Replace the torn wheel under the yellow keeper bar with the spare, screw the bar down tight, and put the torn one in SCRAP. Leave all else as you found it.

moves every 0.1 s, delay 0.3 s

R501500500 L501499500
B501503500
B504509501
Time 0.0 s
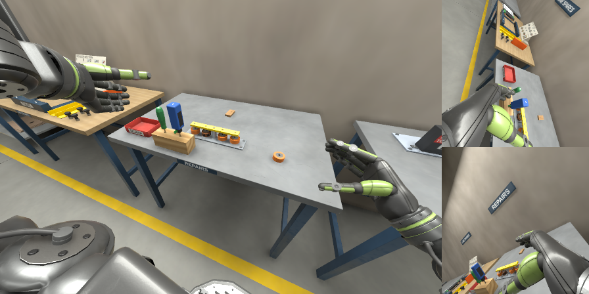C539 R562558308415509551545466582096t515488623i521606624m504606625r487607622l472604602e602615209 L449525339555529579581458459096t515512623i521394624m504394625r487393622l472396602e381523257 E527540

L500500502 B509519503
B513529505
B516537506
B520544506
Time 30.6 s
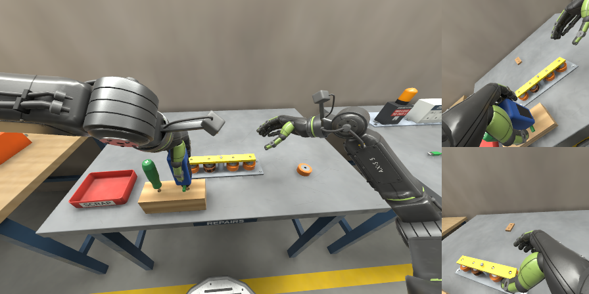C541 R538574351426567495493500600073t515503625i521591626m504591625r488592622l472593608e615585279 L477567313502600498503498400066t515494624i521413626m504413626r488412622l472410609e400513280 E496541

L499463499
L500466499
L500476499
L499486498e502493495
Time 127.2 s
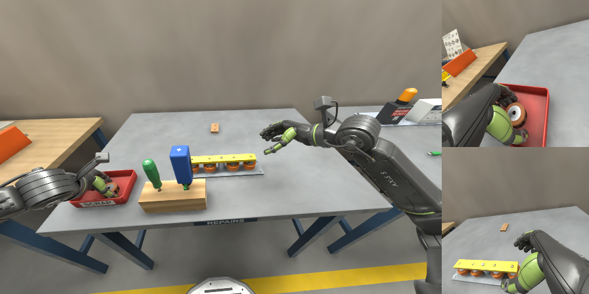C541 R538573345426567506508500600073t515503624i521590625m504591625r488591622l472592608e620582273 L406607321518597519572501430062t515492624i521414626m504416625r488413622l473412609e367552235 E496541

L502463496
L504461492t500506500i500494500m500493500r500493500l499494498
L506466487t500513500i500487500m500486500r500487500l499488496
L507473484
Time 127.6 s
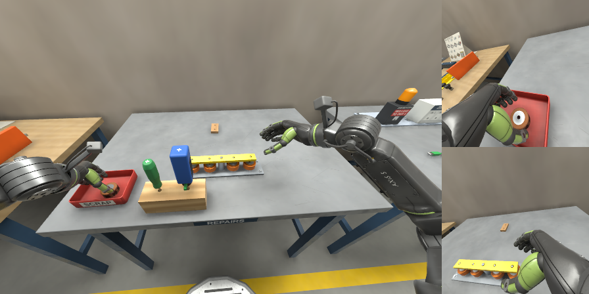C541 R538573345426567506508500600073t515503624i521590625m504591625r488591622l472592608e620582273 L406597321518597519572501430063t515492624i521414626m504414625r487414622l473412609e367551234 E496541

L506482485r500492500
L505490488
L503496494
hold
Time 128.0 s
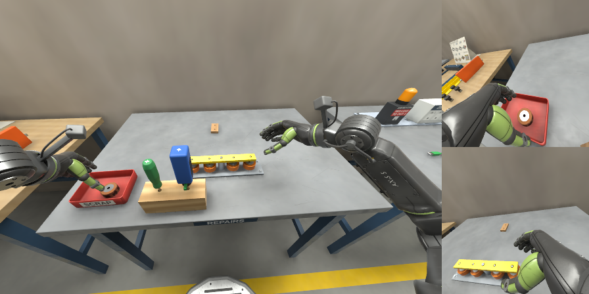C540 R538573345426567506508500600073t515503624i521590625m504591625r488591622l472592608e620582273 L409584315518597519572501430088t515504625i521402626m504402625r487402622l472401605e367549232 E496541

hold
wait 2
L501499500
L502499500
hold
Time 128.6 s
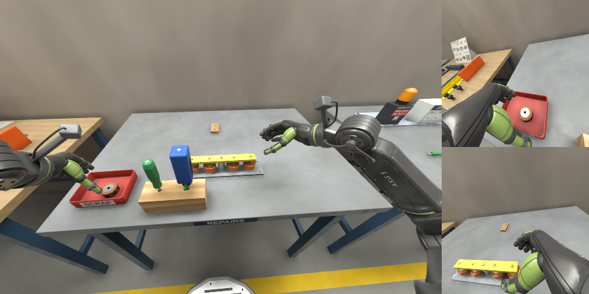C541 R538573345426567506508500600073t515503624i521590625m504591625r488591622l472592608e620582273 L409582313518597519572501430090t515505624i521401626m504401625r487400622l472401605e367549231 E496541

hold
L500499500
hold
hold
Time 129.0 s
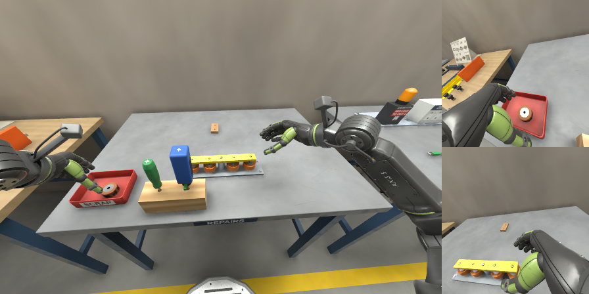C541 R538573345426567506508500600073t515503624i521590625m504591625r488591622l472592608e620582273 L410582313518597519572501430090t515505624i521401626m504401625r487400622l472401605e367549232 E496541

hold
hold
hold
hold
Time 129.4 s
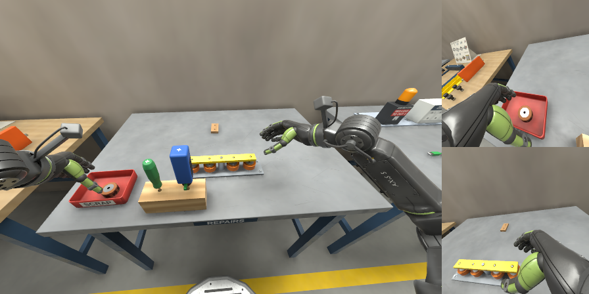C541 R538573345426567506508500600073t515503624i521590625m504591625r488591622l472592608e620582273 L410582313518597519572501430090t515505624i521401626m504401625r487400622l472401605e367549232 E496541

hold
hold
hold
hold
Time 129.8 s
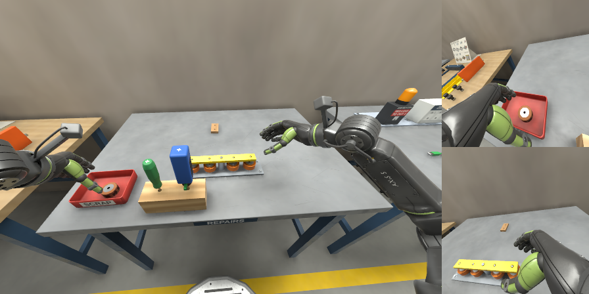C541 R538573345426567506508500600073t515503624i521590625m504591625r488591622l472592608e620582273 L410582313518597519572501430090t515505624i521401626m504401625r487400622l472401605e367549232 E496541

done
